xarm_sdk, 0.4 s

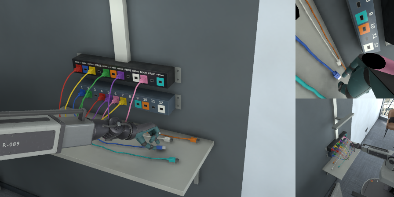R 717 -255 40, 24 -50 -83, 96 1 27, 0, tips 16 35 121, 16 64 122, 6 36 86, -9 31 77, -18 32 70. Base. Camera -254 -810 820, 76 45 -46, 49 -87 -5
arm.set_servo_cartesian([716.7, -255.0, 40.3, 162.2, 28.9, 81.6])
arm.set_gripper_position(2)
arm.move_thumb(15.6, 35.1, 121.1)
arm.move_index(15.9, 64.4, 122.0)
arm.move_middle(6.1, 36.2, 85.6)
arm.move_ring(-8.5, 31.1, 77.3)
arm.move_little(-18.1, 32.1, 69.5)
base.move(0.0, 0.0, 0.0)

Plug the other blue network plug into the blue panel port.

arm.set_servo_cartesian([724.2, -250.1, 36.8, 160.2, 33.0, 80.5])
arm.set_gripper_position(31)
arm.move_thumb(14.8, 31.9, 122.3)
arm.move_index(15.1, 63.7, 122.8)
arm.move_middle(6.1, 36.6, 86.9)
arm.move_ring(-8.6, 31.4, 77.4)
arm.move_little(-17.5, 32.2, 70.6)
